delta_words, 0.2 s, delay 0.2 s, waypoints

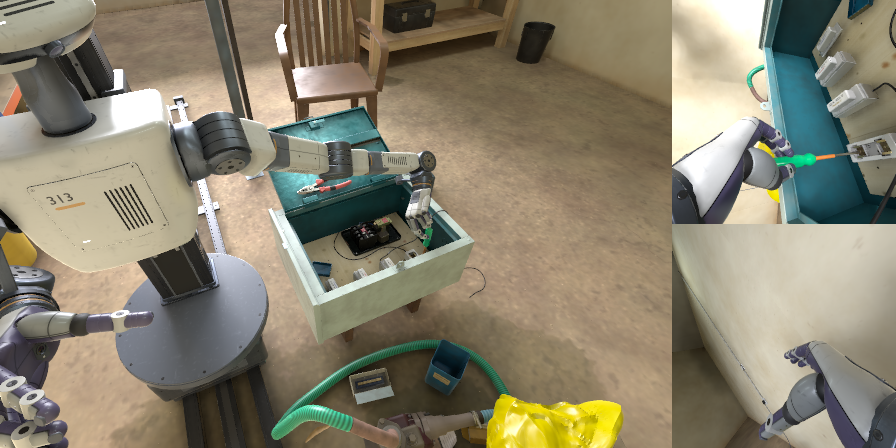R -216 297 127, 100 -1 -6, -6 -41 -91, 96, tips 15 -12 123, 21 106 124, 4 106 125, -13 107 122, -28 104 102. L 269 813 750, 46 76 -45, 67 3 74, 9, tips 16 -35 125, 24 -56 125, 6 -61 126, -10 -43 56, -22 -42 51. Base. Camera 1200, -2 71 70, 100 2 0

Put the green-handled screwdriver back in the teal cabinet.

R up 1 L right 0 tipaway 0 close 9t498483494i499507497m499512495r500500500l500500500 B500500500
